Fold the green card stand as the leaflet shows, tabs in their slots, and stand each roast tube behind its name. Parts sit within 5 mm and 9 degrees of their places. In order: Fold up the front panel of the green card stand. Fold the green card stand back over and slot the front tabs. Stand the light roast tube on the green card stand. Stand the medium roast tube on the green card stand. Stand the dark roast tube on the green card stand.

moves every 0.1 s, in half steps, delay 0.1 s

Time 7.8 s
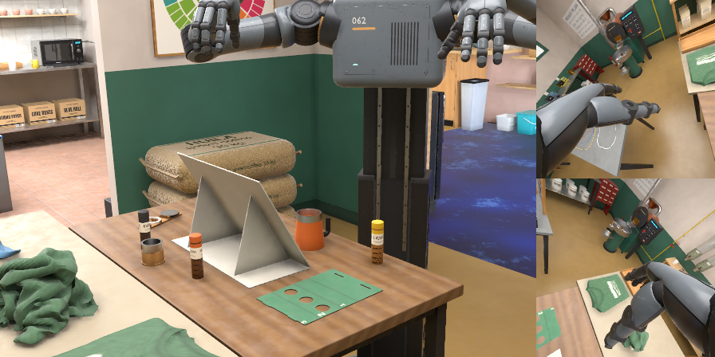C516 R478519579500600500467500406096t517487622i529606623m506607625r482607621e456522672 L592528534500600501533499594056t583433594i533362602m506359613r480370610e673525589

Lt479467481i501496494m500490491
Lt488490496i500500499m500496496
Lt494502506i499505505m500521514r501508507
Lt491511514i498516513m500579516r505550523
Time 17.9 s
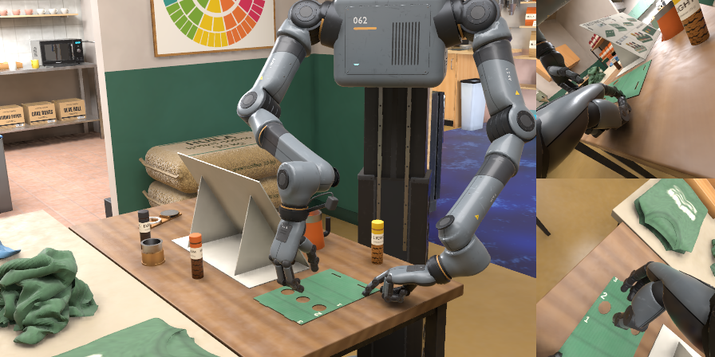C516 R517643566538587531433549445039t517517624i526576625m506569623r487540567e492566650 L566671578469595510590533472000t535423595i530389620m506460565r487463559e643576614

R505490504m500508502
R508488503 Li497527505
R509486504
R509486504
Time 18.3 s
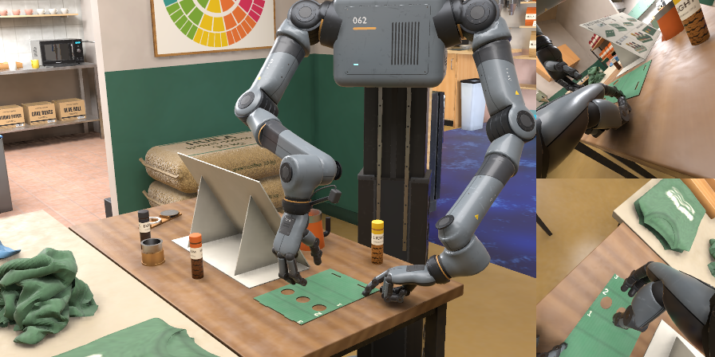C516 R519640568538587531433549445043t517517624i526577625m506577625r487540567e491566652 L566671578469595510590533472000t535423595i530389620m506460565r487463559e643576614

R506490502
R493504490500500500500 Li497527506
R478518476498500503500
R471534471496500505500 L508532493
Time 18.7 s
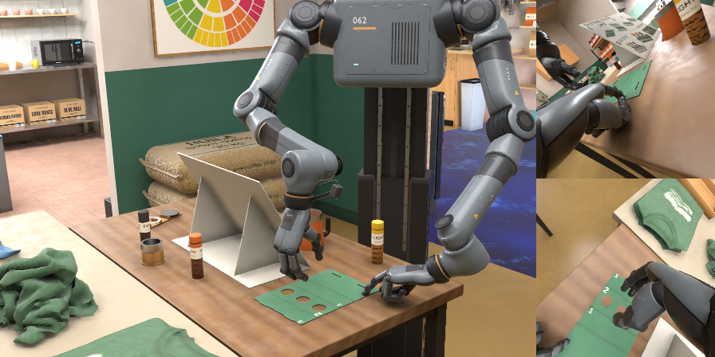C516 R518639567537588530432548444043t517517624i526577625m506577625r487540567e491566651 L566671578469595510590533472000t535423595i530390620m506460565r487463559e643576614

R471548471495500506500e512496481
R473556475494500508500
R479558482493500510500
R487554488491500508500
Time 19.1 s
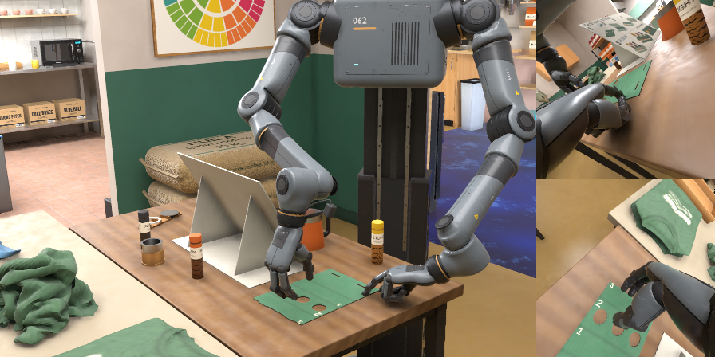C516 R513650562532591527430542442043t517517624i526577625m506577625r487540567e494566648 L566671578469595510590533472000t535423595i530389620m506460565r487463559e643576614

R492548491492500507500
R496530495496500505500
hold
Li497528506
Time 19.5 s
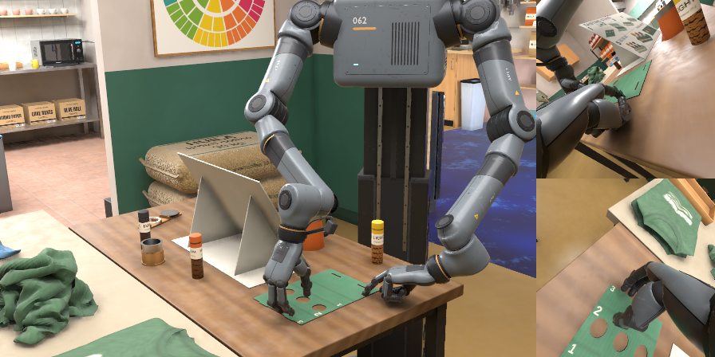C516 R512656562529593524428537441043t517517624i526577625m506577625r487540567e497568647 L566671578469595510590533472000t535423595i530389620m506460565r487463559e643576614

hold
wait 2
R498506493
R496508492
R497508490
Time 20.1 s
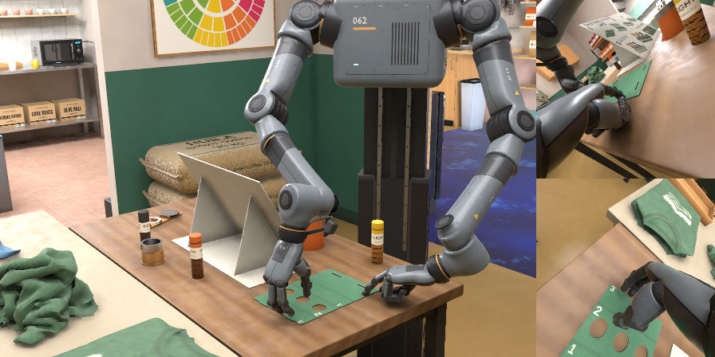C516 R512657561529593523428537441043t517517624i526577625m506577625r487540567e498568647 L566671578469595510590533472000t535423595i530390620m506460565r487463559e643576614

hold
hold
Li497528506
hold
R494508495
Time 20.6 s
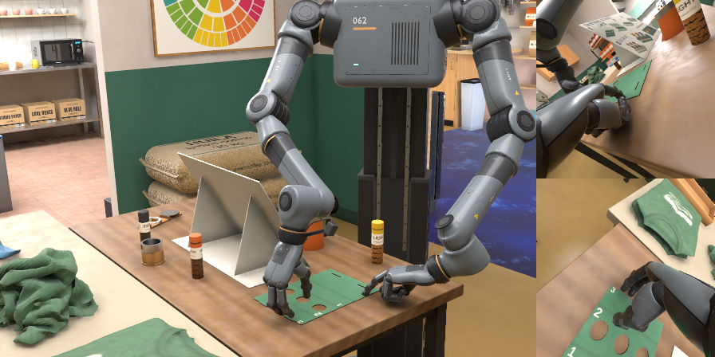C516 R512657561529593523428537441043t517517624i526577625m506577625r487540567e498567646 L566671578469595510590533472000t535423595i530390620m506460565r487463559e643576614

R489514494500502500500
R486518495
R491518496
R498516496
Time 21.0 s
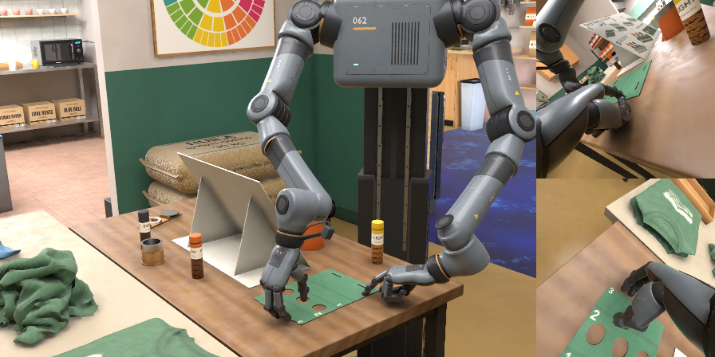C516 R510659561529593523428537441043t517517624i526577625m506577625r487540567e499568646 L566671578469595510590533472000t535423595i530390620m506460565r487463559e643576614

R502510497
R503506500 Li497528506
R503506502
R503506502
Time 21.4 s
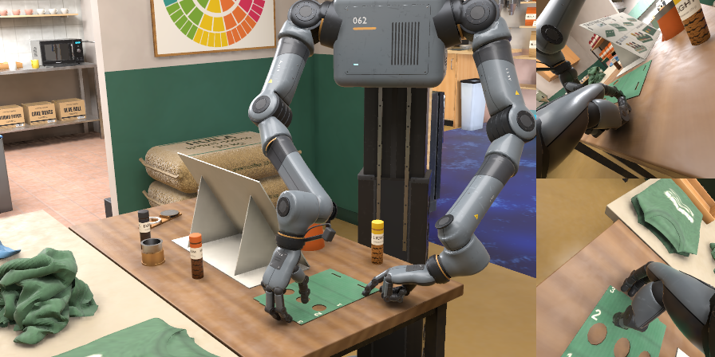C516 R511660561529593523428537441043t517517624i526576625m506577625r487540567e500568646 L566671578469595510590533472000t535423595i530390620m506460565r487463559e643576614

R504506501i500501500
R503506500
R503508500i500500499m500499499
Rm500498499
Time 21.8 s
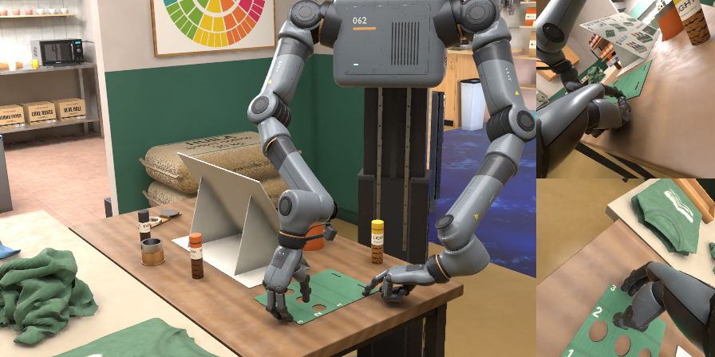C516 R511660562528593522428536441045t517517624i526577625m506578625r487540567e499568647 L566671578469595510590533472000t535423595i530390621m506460565r487463559e643576614

hold
Rm500497500
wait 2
R504502498i500499501m500496500
R503498500
hold
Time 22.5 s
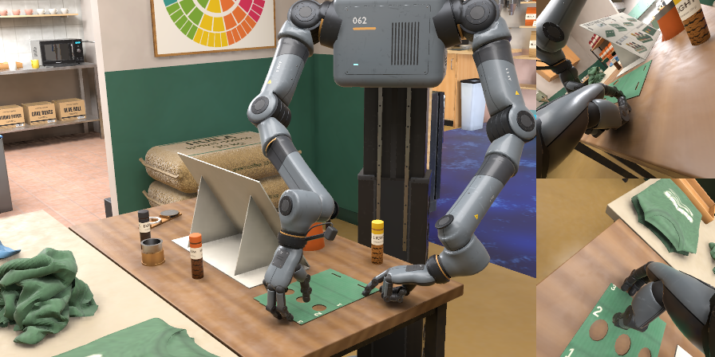C516 R512659562528593523428536441045t517517624i526577625m506580625r487540567e499569648 L566671578469594510590533472000t535423595i530390621m506460565r487463559e643576614

Rm500494499
R502504497
Rm500493499
hold
Rm500492499
R502504497m500492498
R502500497502500497500m500491498
R502496497504500495500
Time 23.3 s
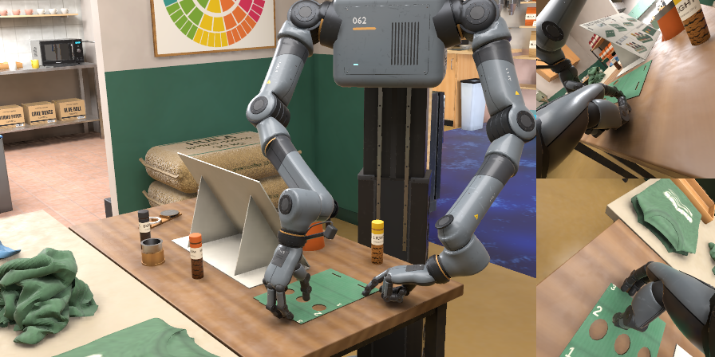C516 R512659562528593523428536441045t517517624i526577625m506579625r487540567e499568648 L566671578469595510590533472000t535423595i530390621m506460565r487463559e643576614

Rm500491498
Rm500490498
Rm500490497
Ri500501499
Rm500489497
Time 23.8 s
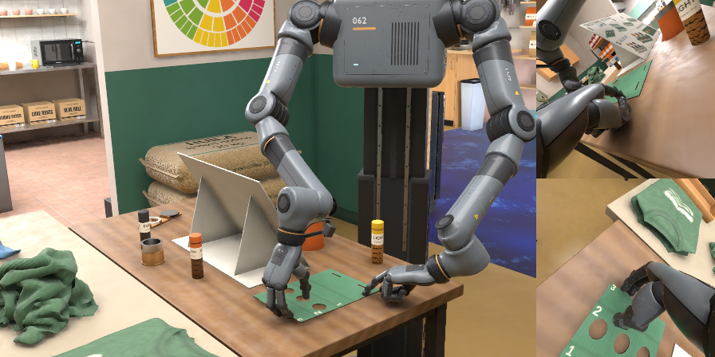C516 R511658562530593523428538442044t517517624i526576625m506579625r487540567e498568648 L566671578469594510590533472000t535423595i530390621m506460565r487463559e643576614

hold
hold
R504496498504500495500
R505490496506500492500i500500501
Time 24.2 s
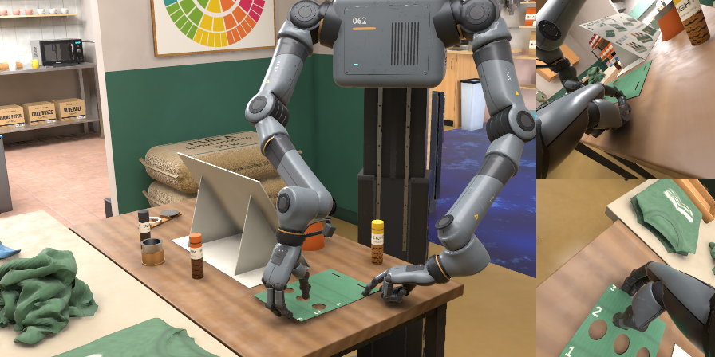C516 R511658562530593523428538442044t517517624i526577624m506578624r487540567e498568648 L566671578469594510590533472000t535423595i530390621m506460565r487463559e643576614

R507494498
Rm500489498
R506504499i500499500
hold
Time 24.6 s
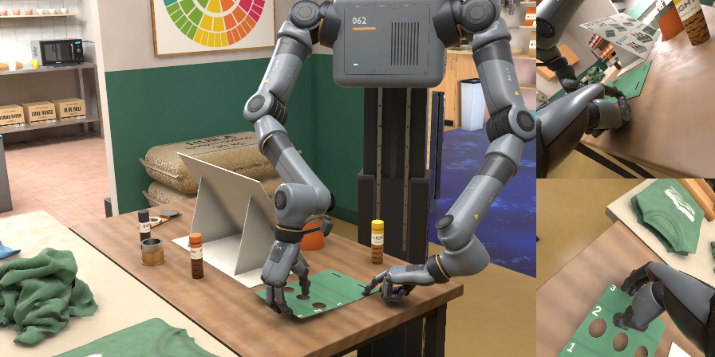C516 R511656562532591525429541442044t517517624i526577625m506578625r487540567e497567647 L566671578469594510590533472000t535423595i530390621m506460565r487463559e643576614

Rm500489497
Rm500489497
R507504498504500498500
R508494499506500495500m500489497
R508486499507500490500
R507490500
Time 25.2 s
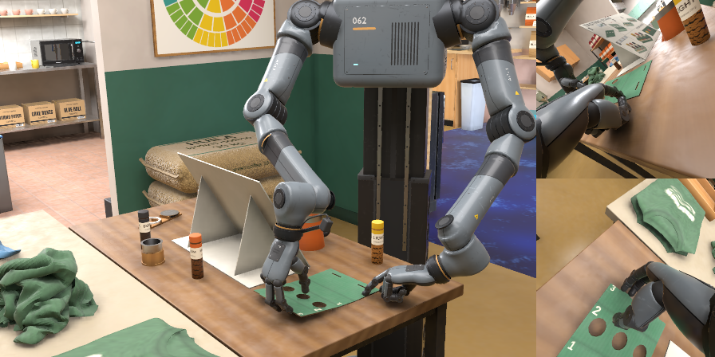C516 R511654562533590527430543443044t517517624i526577625m506577624r487540567e497567647 L566671578469594510590533472000t535423595i530390621m506460565r487463559e643576614

hold
Rm500489498
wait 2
R510494500505500494500
R512482501508500489500
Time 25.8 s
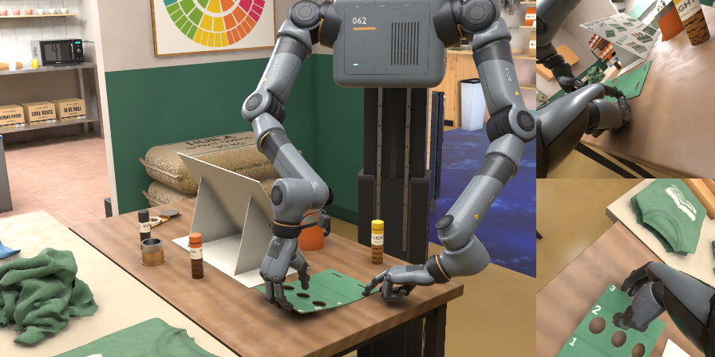C516 R511653562535590528430545444044t517517624i526577625m506577625r487540567e495566647 L566671578469594510590533472000t535423595i530390621m506460565r487463559e643576614

R515478504
R516480505e486494505
R518484509
R518488509
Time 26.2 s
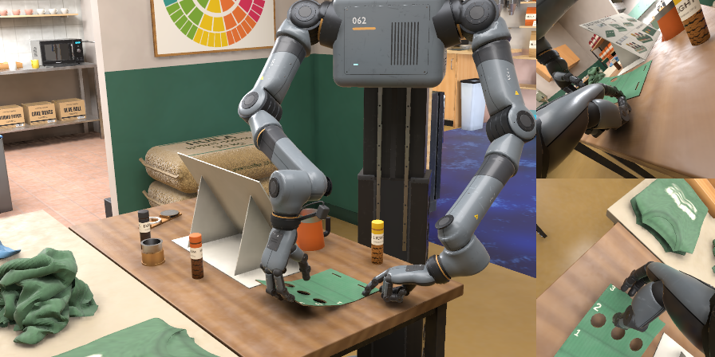C516 R512647563538588530432548445044t517517624i526577625m506577624r487540567e492565648 L566671578469594510590533472000t535423595i530390621m506460565r487463559e643575614

R520492507
R520494507
hold
Rm500489498
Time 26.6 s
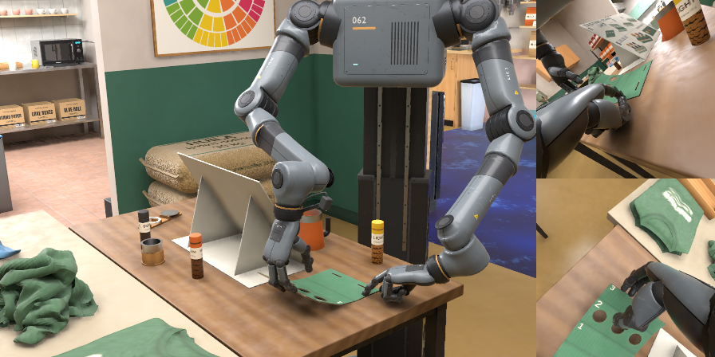C516 R514643564537588529432547445043t517517624i526577625m506577624r487540567e491565650 L566671578469594510590533472000t535423595i530390621m506460565r487463559e643575614

R513510502
hold
hold
Rm500490499
